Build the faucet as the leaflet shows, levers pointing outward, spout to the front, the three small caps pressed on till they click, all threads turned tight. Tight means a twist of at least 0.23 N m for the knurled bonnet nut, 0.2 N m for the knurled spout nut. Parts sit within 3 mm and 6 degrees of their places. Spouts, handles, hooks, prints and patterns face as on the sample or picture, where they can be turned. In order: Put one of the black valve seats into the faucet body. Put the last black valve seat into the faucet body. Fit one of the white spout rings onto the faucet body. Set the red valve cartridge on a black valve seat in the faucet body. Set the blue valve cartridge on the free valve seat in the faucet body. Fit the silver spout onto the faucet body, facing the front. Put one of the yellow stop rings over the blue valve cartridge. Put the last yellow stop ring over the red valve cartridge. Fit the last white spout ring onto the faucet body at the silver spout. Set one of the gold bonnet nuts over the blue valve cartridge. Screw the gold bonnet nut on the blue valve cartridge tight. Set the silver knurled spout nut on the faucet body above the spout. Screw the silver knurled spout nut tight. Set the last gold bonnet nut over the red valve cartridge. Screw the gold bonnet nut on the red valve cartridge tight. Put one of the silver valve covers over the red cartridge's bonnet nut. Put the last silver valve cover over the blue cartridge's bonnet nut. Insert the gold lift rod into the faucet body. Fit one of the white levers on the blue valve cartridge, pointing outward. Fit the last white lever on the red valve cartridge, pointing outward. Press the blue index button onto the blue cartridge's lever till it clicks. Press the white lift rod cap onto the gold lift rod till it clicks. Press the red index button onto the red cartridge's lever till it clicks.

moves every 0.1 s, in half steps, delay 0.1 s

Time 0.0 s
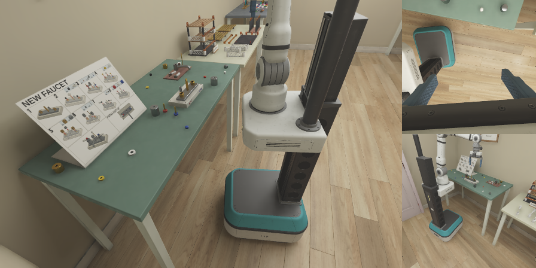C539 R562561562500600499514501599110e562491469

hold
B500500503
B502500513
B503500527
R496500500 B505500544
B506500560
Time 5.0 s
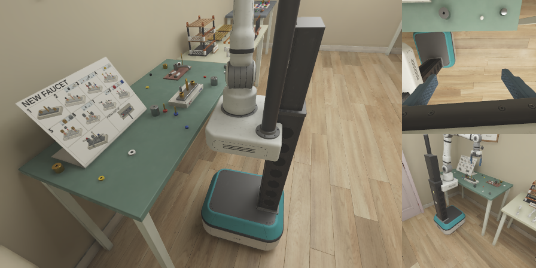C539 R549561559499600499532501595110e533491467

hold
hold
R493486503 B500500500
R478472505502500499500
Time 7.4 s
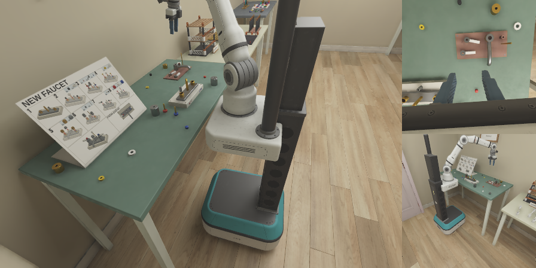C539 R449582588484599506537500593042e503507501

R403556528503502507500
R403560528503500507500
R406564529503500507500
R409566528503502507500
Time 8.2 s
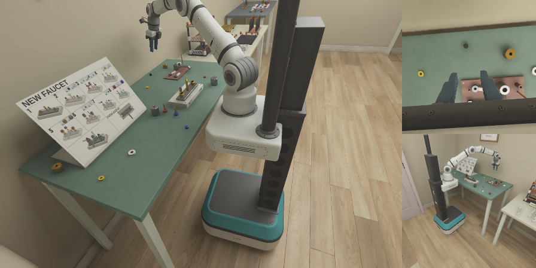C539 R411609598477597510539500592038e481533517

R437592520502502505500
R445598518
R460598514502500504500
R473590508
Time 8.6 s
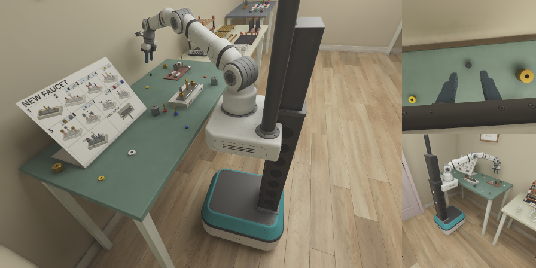C539 R398629602474596511540500592038e472552523

R486568504
R495546502
R500522500
R502506499
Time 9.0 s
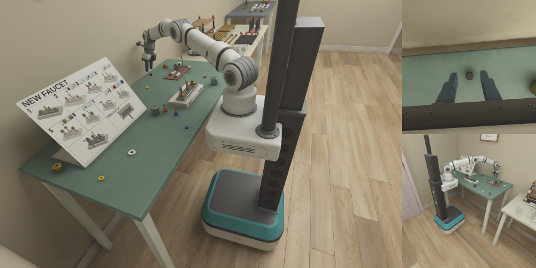C539 R396642603473596511539500592038e468563525

hold
hold
R500514500500502500492
R500526500500502500491
R500532500
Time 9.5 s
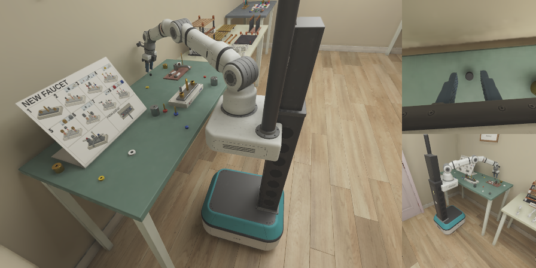C539 R396642603473596512539500592038e468563525

R500526500500500500479
R500516500
R500508500
hold
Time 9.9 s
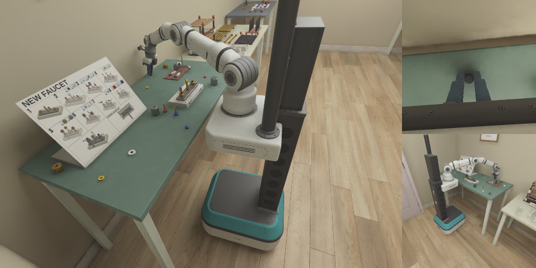C539 R396648603473596512540500592016e468566526

hold
R504488498
R508470494
R520446482
R537432466
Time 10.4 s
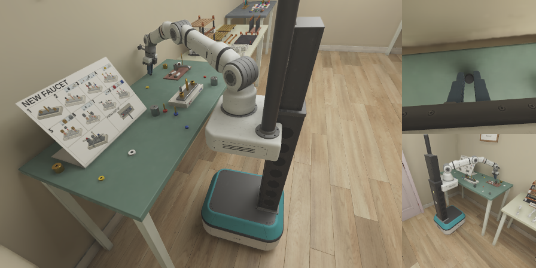C539 R396647603473596512540500592015e468563525

R555432451
R567440439
R575450433
R578458430
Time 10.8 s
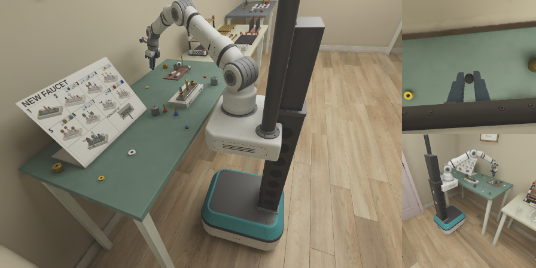C539 R406633594473595512540500592015e475540518

R579466427
R579472427
R581476426
R582478428
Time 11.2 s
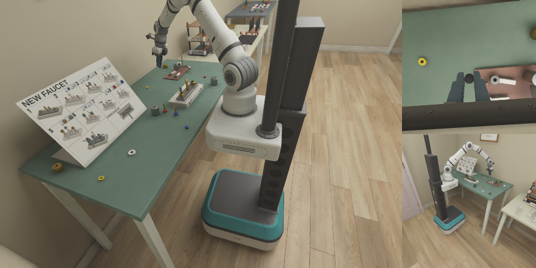C539 R420626581473595512540500592015e486520508

R583482425
R583486425
R583490425
R581492426
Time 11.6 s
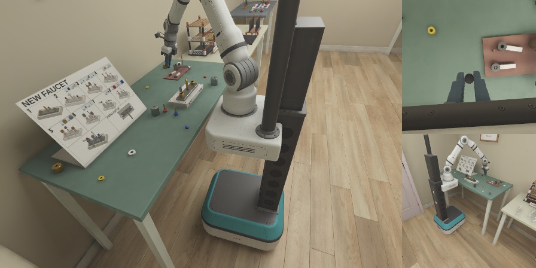C539 R437621566473596512540500592015e497507496

R581496426
R583500425
R583506425
R582512428500498500500
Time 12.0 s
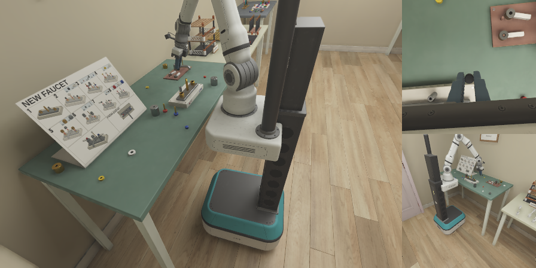C539 R454620551473596512540500592015e508498485

R571522435
R560530444
R539534465
R519532485
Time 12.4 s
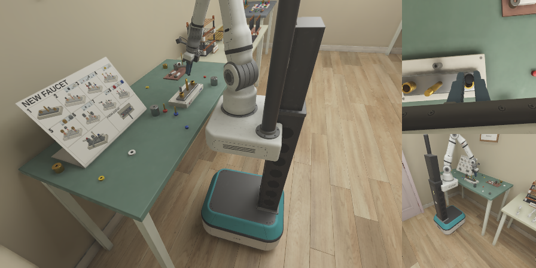C539 R471624535472595512540500592015e515494477

R505520498
hold
hold
R500508500
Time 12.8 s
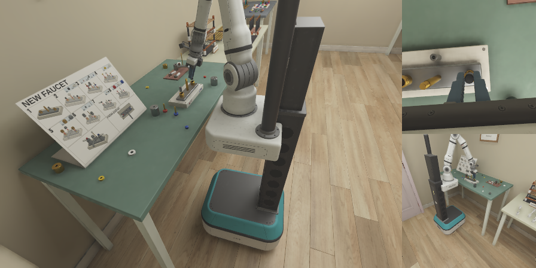C539 R473628533473596512540500592015e514495479

R502518504
R501522502
R501518502
R500516500
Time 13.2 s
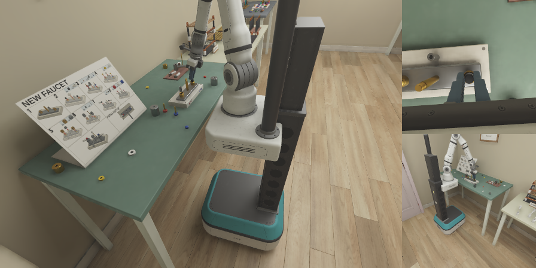C539 R473630533473596512540500592015e513496481

R500516500
hold
hold
hold
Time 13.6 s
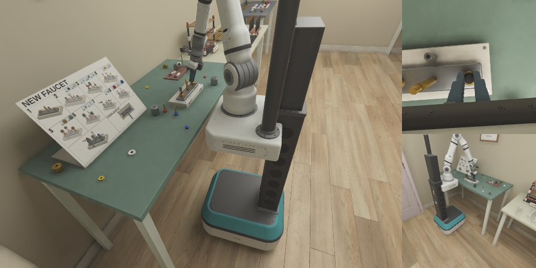C539 R474633533473596512540500592015e512497484

R500500500500500500512
hold
hold
hold
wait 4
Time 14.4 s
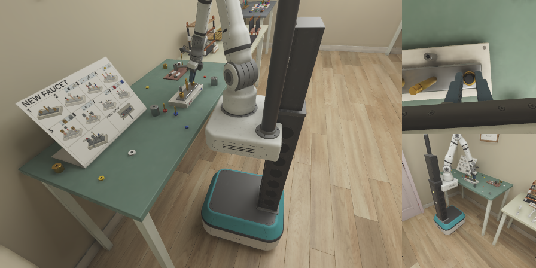C539 R474633533473596512540500592025e512497484

R500498500
hold
hold
hold
R494486501
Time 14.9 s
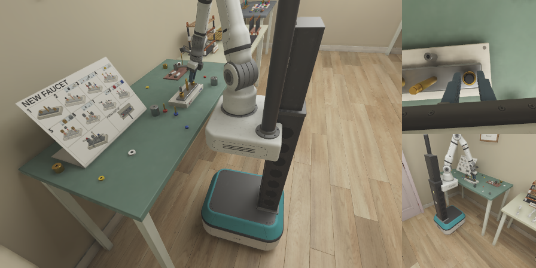C539 R474633533473596512540500592027e512497484

R483472501
R457462502499500498500
R429464504497500497500
R406472505496500495500
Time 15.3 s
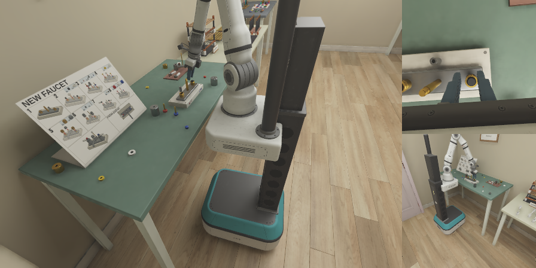C539 R470629533473596512540500592027e512496480

R398482507497502493504
R393490507496502491500
R391494507496500491507
R391498507496500491500
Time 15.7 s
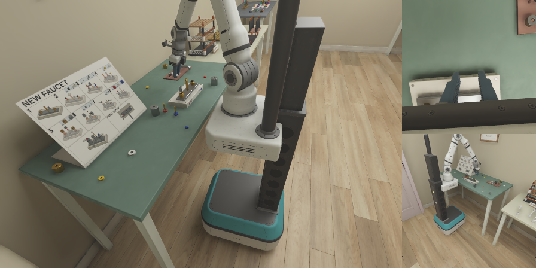C539 R449624535479597509540500592031e503498481

R393500507496500491500
R392504505495500489500
R393508507495500489504
R393514507495500489500
